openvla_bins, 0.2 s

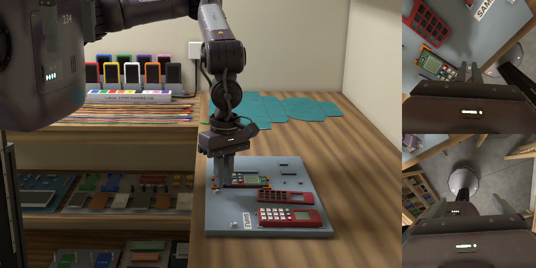R -221 -162 884, 0 95 32, -29 30 -91, 110. L 51 107 1176, -1 95 32, -84 17 -51, 13. Base. Camera 530, 0 -95 -32

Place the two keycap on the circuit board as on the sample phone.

128 128 127 128 128 128 255 132 140 92 129 49 101 29 128 128 128
